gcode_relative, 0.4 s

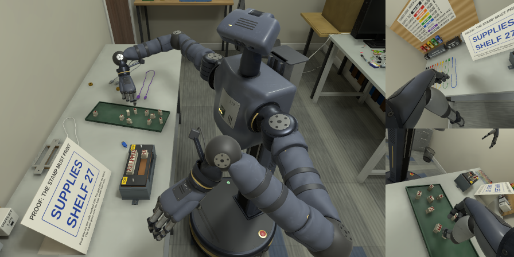R 398 -463 906, 0 1 -100, 4 100 1, 14, tips 15 27 124, 15 67 126, 6 44 74, -10 41 66, -22 39 59. L 460 338 1115, 0 0 -100, -100 0 0, 96, tips 15 12 123, 21 -106 124, 4 -106 125, -12 -107 122, -28 -104 102. Base. Camera 550 642 1690, -30 -68 -67, -91 41 0

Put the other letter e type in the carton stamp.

T1 G91 G1 X-0.3 Y-2.5 Z-17.1 A-0.1 B-0.1 C-1.3 S13.4
